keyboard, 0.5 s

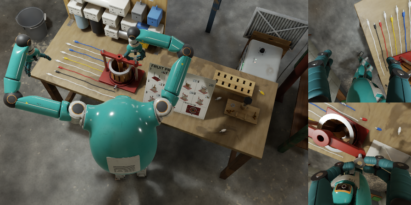R -78 1492 1020, 1 100 -3, 99 0 15, 18, tips 0 -19 129, 12 17 130, -12 15 131. L -635 1456 940, 0 100 1, 72 -1 70, 126, tips 0 75 145, 12 -74 147, -12 -74 147. Base. Camera 1771, 2 90 44, 100 -3 0

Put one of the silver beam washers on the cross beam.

R> d1 f18 k1 x15
